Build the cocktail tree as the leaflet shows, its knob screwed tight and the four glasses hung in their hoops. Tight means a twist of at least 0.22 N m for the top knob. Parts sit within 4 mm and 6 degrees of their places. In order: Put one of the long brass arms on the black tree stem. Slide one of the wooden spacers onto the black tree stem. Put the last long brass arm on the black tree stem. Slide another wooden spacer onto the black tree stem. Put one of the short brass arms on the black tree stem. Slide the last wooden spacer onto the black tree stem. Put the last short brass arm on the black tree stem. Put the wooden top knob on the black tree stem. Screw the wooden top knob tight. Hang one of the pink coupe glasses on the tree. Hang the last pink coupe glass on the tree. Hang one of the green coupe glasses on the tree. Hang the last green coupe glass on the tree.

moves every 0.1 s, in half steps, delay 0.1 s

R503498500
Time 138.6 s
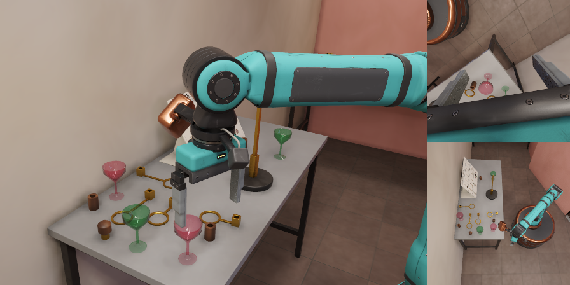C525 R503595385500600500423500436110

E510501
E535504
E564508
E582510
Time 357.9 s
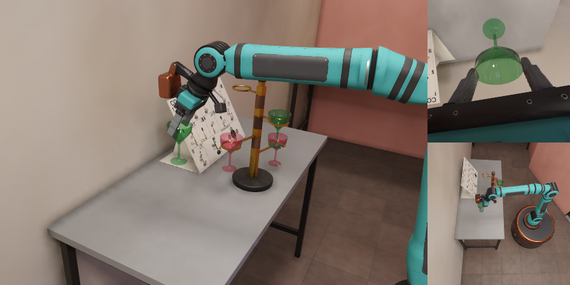C525 R480602498459590518460500408074

R566406591500510500500
R568408592500512500500
R568410594500512500500
R569412595502512499500
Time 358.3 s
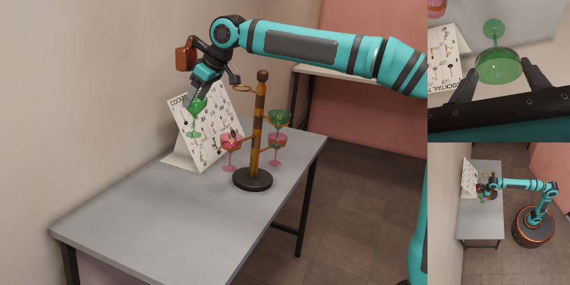C525 R491587513461590520454500411074

R570416597502514499500
R570420598502514499500
R572426601502516499500
R573432605501518502500
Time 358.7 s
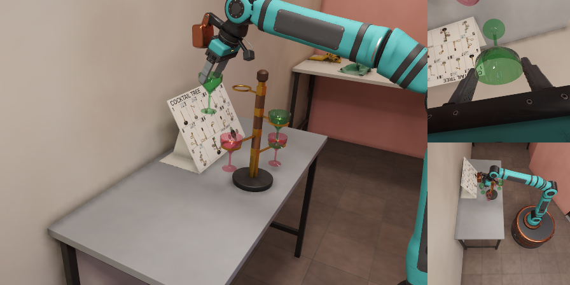C525 R502573528463590523448500415074

R574440609501518502500
R577448612502520499500
R577456612502522499500
R577464610502526499500
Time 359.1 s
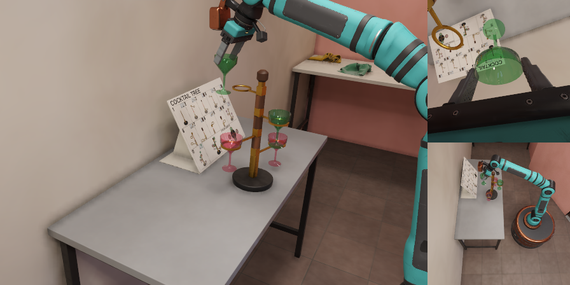C525 R513563546465590526440500420074

R569478599502528499500
R559492584502528499500
R540510558501524499500
R526522534501518501500
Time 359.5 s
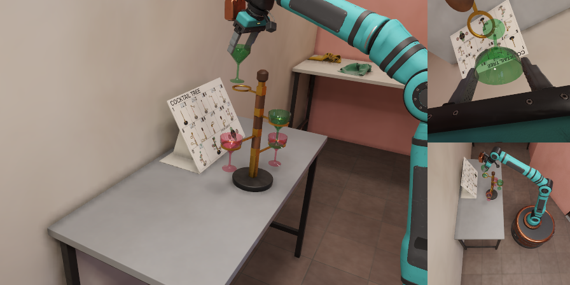C525 R525559563469590531429500430074

R512522517501512501500
R506512505
hold
hold
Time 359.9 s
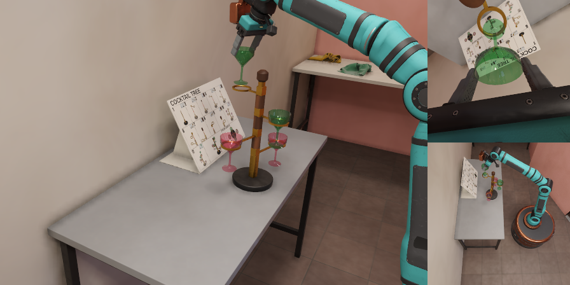C525 R528563567472590534423500436074

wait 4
R500496497
hold
hold
hold
R504502495500500497500
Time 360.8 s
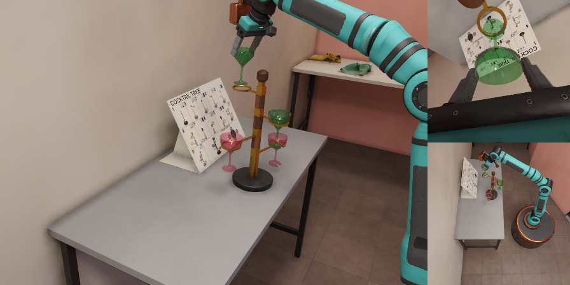C525 R528563567472590534423500436074

R508508494498500496500
R508514494
R507518495
R504522498498500499500
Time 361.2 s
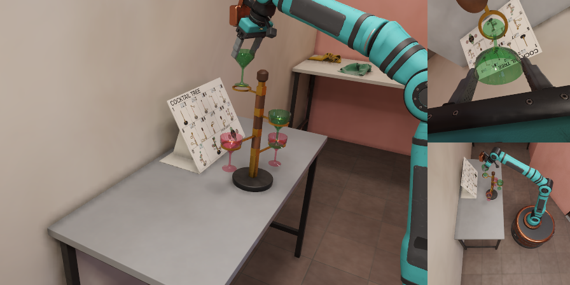C525 R528565567473590534423501436074

R501530498
R501542498
R501554498
R503568497
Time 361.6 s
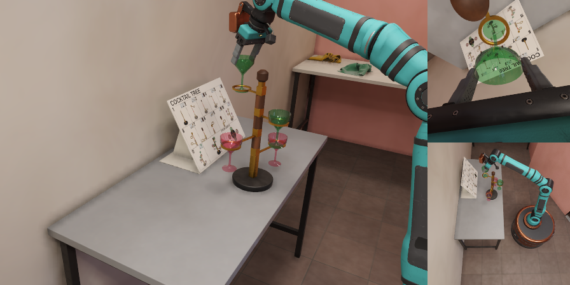C525 R528570567474591533423501436074

R503576497
R501574498
R501564498
R501548498
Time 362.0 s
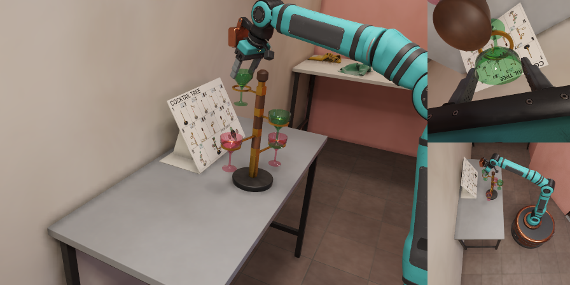C525 R528583567474591533423501436074

R503532497
R503518497
hold
hold
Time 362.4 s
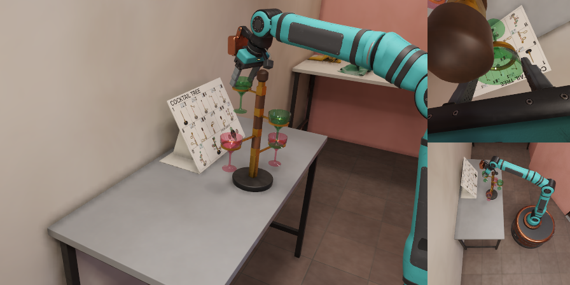C525 R528588567474591533423501436074

hold
R503500497500500500520
hold
hold
hold
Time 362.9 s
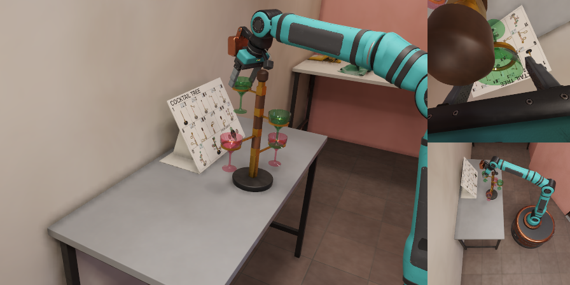C525 R528589567474590533423501436094

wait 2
R510472488
R522446474
R536420454
R545410443499500502500
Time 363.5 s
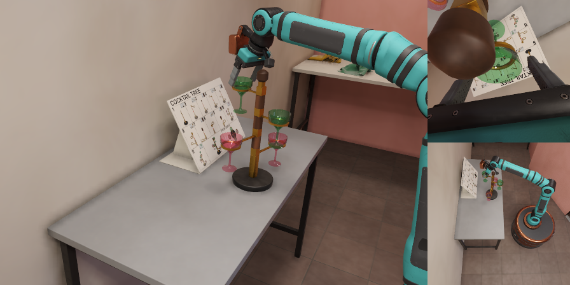C525 R530586565474591533423501436094

R545414443
R542424449
R535440458
R527452468
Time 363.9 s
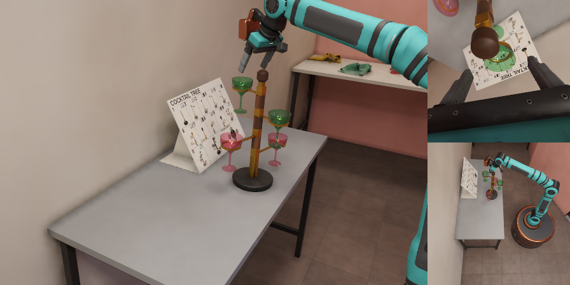C525 R537572557473591533423500436094

R518470478
R509484489
hold
hold
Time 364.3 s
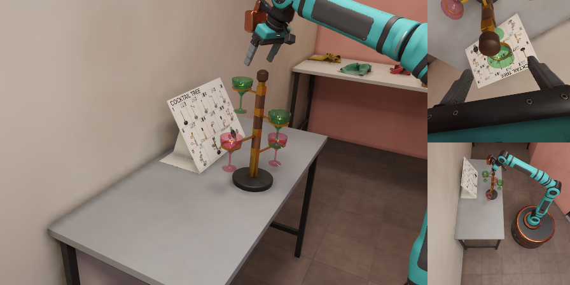C525 R540566553473591533423500436094

hold
hold
hold
hold
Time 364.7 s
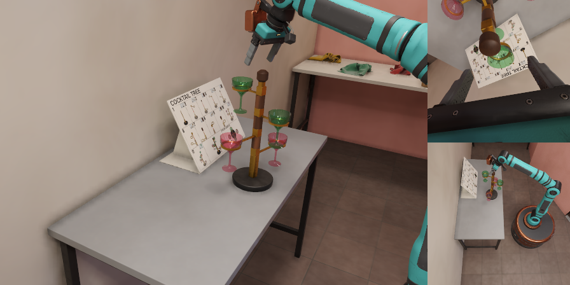C525 R540566553473591533423500436094

hold
hold
hold
hold
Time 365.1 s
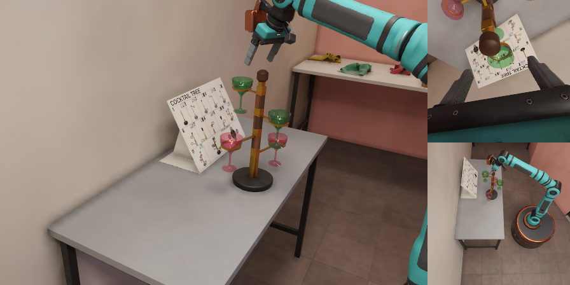C525 R540566553473591533423500436094

done
